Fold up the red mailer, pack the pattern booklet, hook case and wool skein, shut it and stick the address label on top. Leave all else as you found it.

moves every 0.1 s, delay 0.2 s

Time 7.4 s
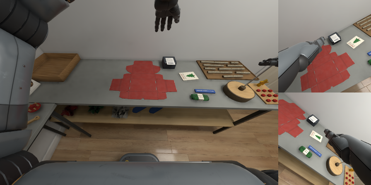C552 R625558301501600501500499600026t559603574i533639601m506653601r478644597e624573214 L533540344525595480496481402027t558397574i533360600m506347601r478356597e437514302 E500552

L523491475470494470500i500497496e486528507
Ri500503496 L520482478466492469500e486530506
L514473483461489468500e483532504
L507466493456487468500e483535503
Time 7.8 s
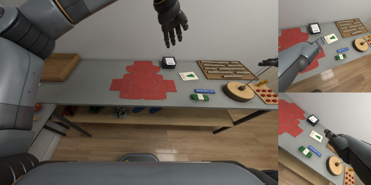C552 R625558301501600500500500600025t559603574i533637603m506653601r478644597e624573214 L545538332560564452486449415026t558397574i533362602m506347601r478356597e432524305 E500552

L498462504451486468500e482537501
L488461518447485469500e481536498
L478465533443485470500i500501500e480538494
L469474546441485472500i500497496e482541493
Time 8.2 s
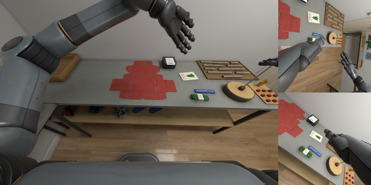C552 R625558301501600501500499600026t559603574i533640601m506653601r478644597e624573214 L549522328585492447466417457027t558397574i533360600m506347601r478356597e425539306 E500552

L460487557437486473500e481541490
L453503564435487474500e482539488
L449523567435489475500e482538485
L448541565434490476500e482536482
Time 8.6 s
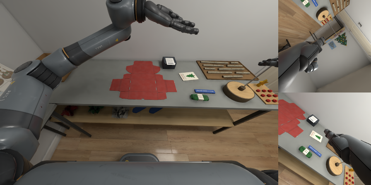C552 R625558301501600500500500600026t559603574i533640601m506653601r478644597e624573214 L536507349574432505433429521027t558397574i533361601m506347601r478356597e417555303 E500552

L449559558433491477500i500501500e483535480
L452574547434493478500i500497496e484534478
L457585534436494478500e485532476
L461590520438495479500
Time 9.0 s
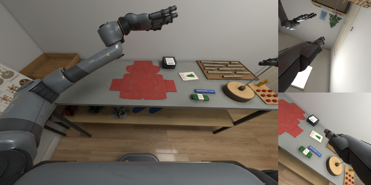C552 R625558301501600500500500600026t559603574i533640601m506653601r478644597e624573214 L513524380545456577413497550027t558397574i533361601m506347601r478356597e409570296 E500552

L465594506440495481500
L466592495444494484500i500501500
L460585492452491491500i500497496e486517474
L450577491460489499500e486512475
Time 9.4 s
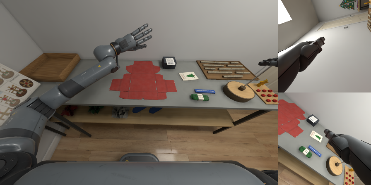C552 R625558301501600501500499600026t559603574i533640601m506653601r478644597e624573214 L495566391536528589420559514027t558397574i533360600m506347601r478356597e402582285 E500552

L448568487466490503500e486507477
L452559481470491504500e487505479
L459550477473493503500e489503482
L466541477477495502500i500501500e490501484
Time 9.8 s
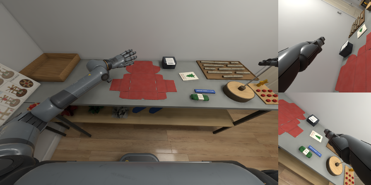C552 R625558301501600500500500600026t559603574i533640601m506653601r478644597e624573214 L475602385528575559426557463027t558397574i533360600m506347601r478356597e395587274 E500552

L473532478481496502500e493501487
L479524481484496502500i500497496e495501490
L485518484488497501500e496500493
L490511489493499501500e497500495
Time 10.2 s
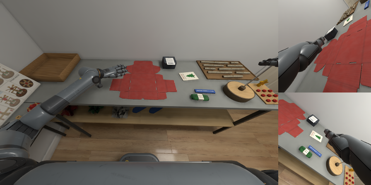C552 R625558301501600500500500600026t559603574i533640601m506653601r478644597e624573214 L459622374522593531429537440026t558397574i533362603m506347601r478356597e391589266 E500552

L495505495496500500500
hold
hold
L500500500
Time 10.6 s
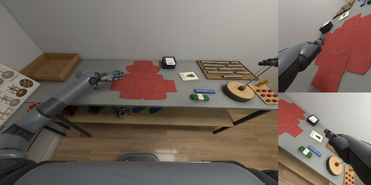C552 R625558301501600501500499600026t559603574i533640601m506653601r478644597e624573214 L454628369520596519430528434027t558397574i533360600m506347601r478356597e390589264 E500552

hold
R498503502500499500500
R492511507501497500500 L500502500
R486522513502495501500 L500505500
R479533520503492502500 L500508500
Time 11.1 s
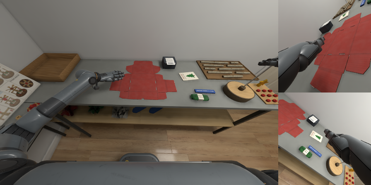C551 R625558301501600501499500600026t559603574i533640601m506653601r478644597e624573214 L454628369520596519430528434027t558397574i533360600m506347601r478356597e390589264 E500552

R475539525503491502500 L500509500i500501500
R473541526503490501500 L500509500i500497496
R473541526504490501500 L500509500
R474539525504491502500 L500508500
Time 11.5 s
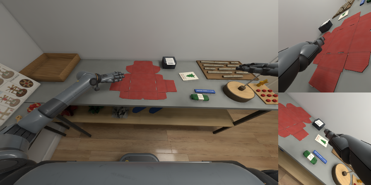C552 R616571310499600504489496599027t559603574i533640601m506653601r478644597e622579214 L454631369520596519430528434026t558397574i533361601m506347601r478356597e390590264 E500552

R474539526504491502500 L500508499
R474540527504490502500 L500508500
R473541528504490502500e500506511 L499509500i500501500
R473542529504490501500 L499509500i500497496
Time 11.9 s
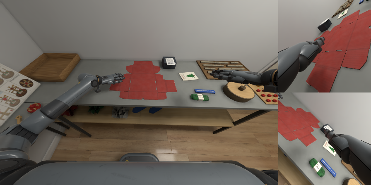C552 R605589322496600508474491596027t559603574i533640601m506653601r478644597e620583215 L454635369520596519430528434027t558397574i533360600m506347601r478356597e391591263 E500552

R473542529504490501500 L500509500
R473541529505490502500 L500508500
R473541530505490502500 L500509499500500501500
R473541531504491501500 L500509499
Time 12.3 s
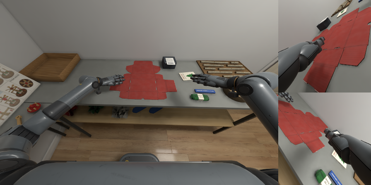C552 R592607335492599512460486591027t559603574i533640601m506653601r478644597e620586222 L454638369520596519430528434027t558397574i533361601m506347601r478356597e392592263 E500552

R473542531504491501500 L500509500i500501500
R472542532504490502500 L500509500i500497496
R472541532504490502500 L500509500
R473539530504491501500 L499508500
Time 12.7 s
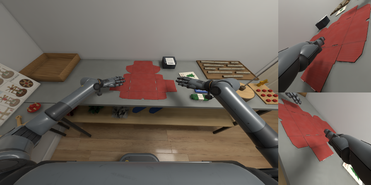C552 R580625348487598516448480583027t559603574i533640601m506653601r478644597e617592235 L454642369520596519430527434027t558397574i533361601m506347601r478356597e393593263 E500552

R477537527504492501500 L499509500
R481534522504493501500 L500513499i500501500
R487531516503495500500 L500517499i500497496
R494528507 L500521499
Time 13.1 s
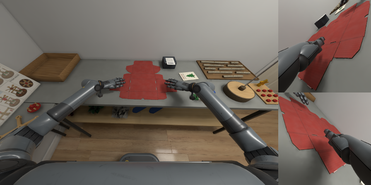C552 R568643361482597518437474573027t559603574i533640601m506653601r478644597e609600249 L454646369520596519430527434027t558397574i533360600m506347601r478356597e394595263 E500552

R500522502 L500521500
R501517499 L501516500
R501511499i500502497 L500511500
R500509500i500501498 Li500502502
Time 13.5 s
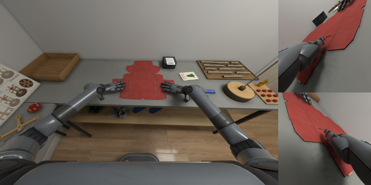C552 R564655366481596520434473570027t559603574i533640600m506653601r478644597e603603254 L454655369520596519430527434027t558397574i533359599m506347601r478356597e396597263 E500552

R500507500i500501498 Li500499499
Rm500498503r500499501 Li500500498
Lm500502502
R500505498i500500499m500497504 L500505498i500503501
